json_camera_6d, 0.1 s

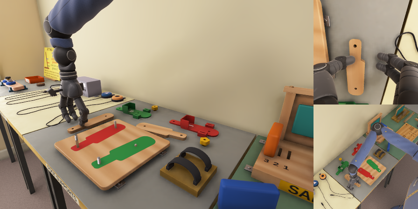R -333 69 727, 2 95 32, -78 -18 59, 56, tips 0 -40 167, 15 39 168, -15 39 168. Camera 1112, 0 -94 -34
{"arm": {"position": [-0.333, 0.069, 0.727], "rotation": [-0.622, 0.261, -0.738, -0.783, -0.185, 0.594], "gripper": 0.056, "thumb": [0.000, -0.040, 0.167], "index": [0.015, 0.039, 0.168], "middle": [-0.015, 0.039, 0.168]}}

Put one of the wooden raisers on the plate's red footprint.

{"arm": {"position": [-0.332, 0.056, 0.722], "rotation": [-0.622, 0.261, -0.739, -0.783, -0.210, 0.585], "gripper": 0.061, "thumb": [0.000, -0.044, 0.169], "index": [0.015, 0.039, 0.168], "middle": [-0.015, 0.040, 0.168]}}
